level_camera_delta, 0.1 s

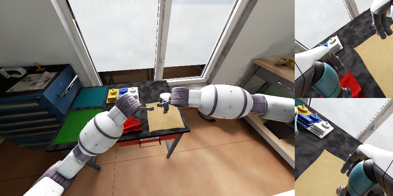R 114 541 436, 0 100 1, -15 -1 99, 38, tips 21 29 153, 30 87 155, 6 87 155. L -72 540 371, 1 100 -6, 14 -6 -99, 38, tips 22 -29 153, 30 -87 155, 6 -87 155. Base. Head -10 45. Camera 1426, 0 71 71, 100 0 0

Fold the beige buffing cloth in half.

R539502505500500500501t500501500i500500500m500500500 L537503516502500500499t500499500i500500500 B500500500 E501500
